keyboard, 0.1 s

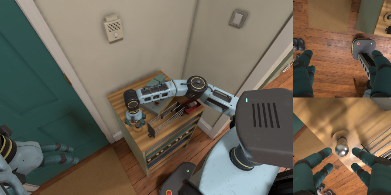R -92 690 389, 0 100 0, 100 0 -9, 38, tips 19 -27 131, 19 27 131, -19 27 131, -19 -27 131. L -265 365 70, 0 100 0, 75 0 66, 112, tips 19 66 131, 19 -66 131, -19 -66 131, -19 66 131. Base. Camera 1592, -3 77 64, 100 4 0

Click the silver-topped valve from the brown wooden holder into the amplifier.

R> f5 x1
